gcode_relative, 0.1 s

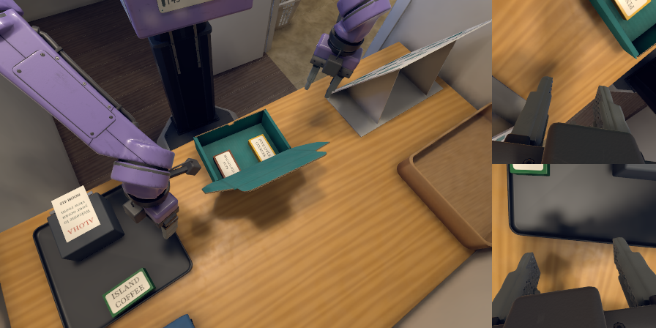R 560 -293 146, 7 -19 -98, -93 -37 1, 77. L 443 190 207, 0 -9 -100, -77 -64 5, 44. Base. Camera 748 -216 713, -35 25 -90, 46 89 7

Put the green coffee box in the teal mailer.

T1 G91 G1 X17.5 Y-14.3 Z-9.2 A-0.1 B0.2 C-2.6 S77.4
